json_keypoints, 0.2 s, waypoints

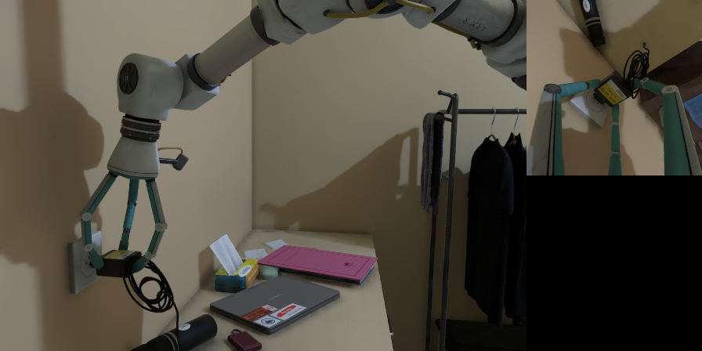R 620 -596 278, 14 -15 -98, 46 88 -7, 55, tips 0 -36 199, 28 17 199, -27 19 199. Base. Camera 862 120 509, -59 -79 -13, -80 60 0
{"arm": {"points": [603.3, -578.1, 395.9, 602.5, -629.5, 281.2, 637.2, -563.2, 275.8], "thumb": [0.0, -35.7, 199.2], "index": [27.8, 17.4, 199.2], "middle": [-27.0, 19.4, 199.5]}, "base": [0.0, 0.0, 0.000]}

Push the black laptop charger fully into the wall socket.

{"arm": {"points": [614.2, -588.7, 397.1, 617.4, -634.2, 282.0, 645.4, -580.7, 277.6], "thumb": [0.0, -16.8, 195.4], "index": [6.1, 3.2, 192.8], "middle": [-5.5, 3.2, 192.5]}, "base": [0.2, -0.2, 0.000]}
